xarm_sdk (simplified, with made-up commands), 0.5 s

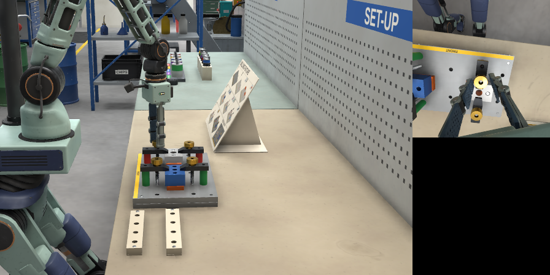R 333 170 111, 1 0 -100, -37 93 0, 41. Base. Camera 347 -1526 630, 8 95 -29, 100 -8 1
arm.set_servo_cartesian([332.6, 169.6, 111.4, -179.9, 0.5, -158.1])
arm.set_gripper_position(252)
base.move(0.0, 0.0, 0.0)

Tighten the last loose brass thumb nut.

arm.set_servo_cartesian([332.8, 168.8, 111.2, -179.9, 0.5, -172.6])
arm.set_gripper_position(159)
base.move(0.2, 0.0, 0.0)
